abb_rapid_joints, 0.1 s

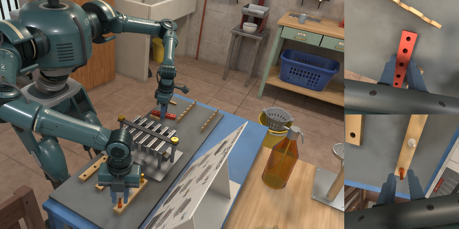R joints 91 42 -109 72 -83 73 89, 554 -304 68, 0 0 -100, 87 50 0, 23. L joints 79 52 -101 111 -104 75 -104, 405 216 29, 0 0 -100, 25 -97 0, 22. Torso joints 389. Base. Camera 901 -760 759, -35 75 -56, 87 48 10
T_ROB_R: MoveAbsJ [90.9,42.5,-108.8,72.1,-83.4,72.9,88.5], vmax, fine, tool0;
T_ROB_R: g_MoveTo 23.1;
T_ROB_L: MoveAbsJ [79.2,51.8,-101.1,111.4,-104.0,74.6,-103.6], vmax, fine, tool0;
T_ROB_L: g_MoveTo 21.8;
Set_torso [389.3];
Set_base [0.0,0.0,0.0];

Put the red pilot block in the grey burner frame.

T_ROB_R: MoveAbsJ [91.0,42.5,-108.8,72.1,-83.4,72.9,88.5], vmax, fine, tool0;
T_ROB_L: MoveAbsJ [80.9,52.5,-100.0,112.7,-102.3,76.5,-103.6], vmax, fine, tool0;
T_ROB_L: g_MoveTo 0.0;
